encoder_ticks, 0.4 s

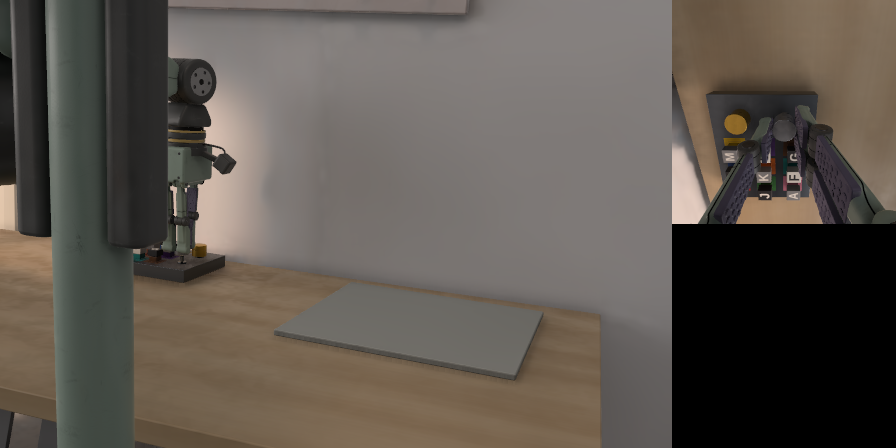R joints -60 98 95 81 81 86 72, 784 196 782, 0 0 -100, -100 4 0, 22. Torso joints 581. Base. Camera -241 -390 1027, 94 30 -18, 32 -95 6
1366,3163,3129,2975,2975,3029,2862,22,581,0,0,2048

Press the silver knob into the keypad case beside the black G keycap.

1367,3156,3134,2974,2979,3023,2862,0,581,0,0,2048
